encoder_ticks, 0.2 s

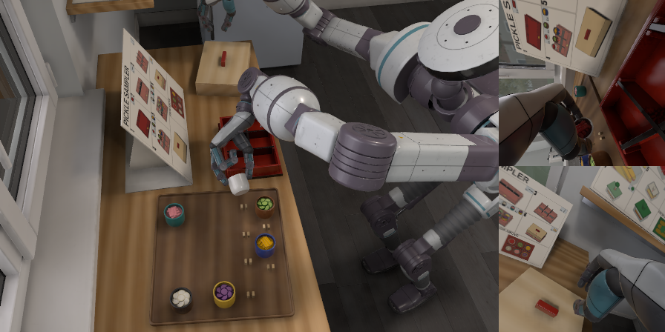R joints 37 68 45 116 58 -105 28, 541 -670 169, 6 -3 -100, 88 -48 7, 27, tips 22 34 153, 30 82 155, 6 82 154. L joints 147 -2 -107 95 65 -112 65, 715 -112 80, 8 77 -63, -100 10 0, 27, tips 21 -25 153, 22 -90 154, 9 -54 83. Torso joints 278. Base. Camera 1027 670 1102, -27 -59 -76, -91 41 0
2464,2823,2559,3364,2709,852,2363,27,22,34,153,30,82,155,6,82,154,3721,2029,826,3125,2787,777,2785,27,21,-25,153,22,-90,154,9,-54,83,278,0,0,2048

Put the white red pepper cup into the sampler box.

2464,2823,2558,3364,2709,853,2365,28,22,34,153,30,82,155,6,83,154,3743,2050,842,3124,2842,810,2840,12,22,-44,149,24,-71,150,9,-54,81,279,0,0,2048
